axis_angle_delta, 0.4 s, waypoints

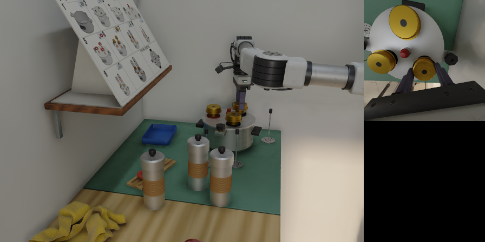R 729 -239 148, 0 0 -100, 37 -93 0, 52. Base. Camera 466 1092 633, 33 -86 -38, -94 -35 -1

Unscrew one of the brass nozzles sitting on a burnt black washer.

position: -0.1 0.0 0.0; rotation: -0.02 0.01 1.00 58.1; gripper: 4.2
